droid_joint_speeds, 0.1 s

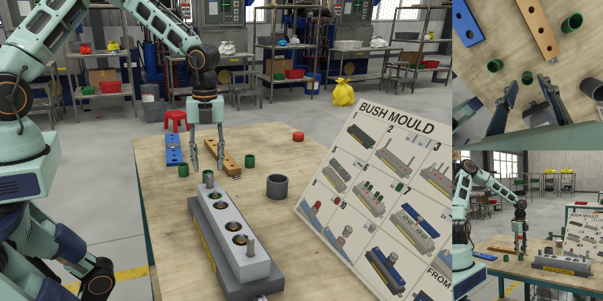R joints -33 42 -55 108 43 53 63, 496 -69 65, 1 0 -100, 97 -26 1, 52. Torso joints 352. Base. Camera 289 -852 431, 29 88 -38, 95 -32 -1

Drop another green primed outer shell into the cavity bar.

[0.04, 0.08, 0.09, 0.02, 0.09, -0.10, -0.04, 0.62, 0.000, 0.000, 0.000, 0.00]
